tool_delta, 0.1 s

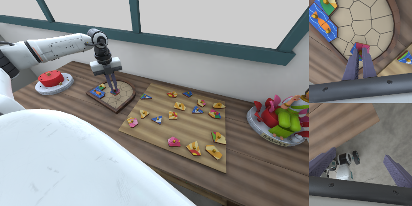R 443 311 -88, 0 100 0, 49 0 -87, 128. L -225 415 492, 0 100 0, 90 0 44, 10. Base. Head 36 47. Camera 495, 0 73 68, 100 0 0

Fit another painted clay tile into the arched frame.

L525480505500500481496 B500500500 E500500
